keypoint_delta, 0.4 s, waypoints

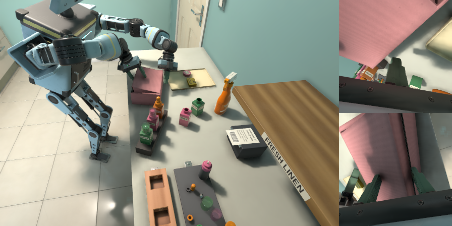R -152 632 897, 44 90 -2, -90 44 5, 65. L 7 652 893, -8 77 -63, 92 30 25, 0. Base. Camera 735, 3 72 70, 100 -4 0

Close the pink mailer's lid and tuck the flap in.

R503502499504499501496502501 L503503499500499501500499501 B500500500
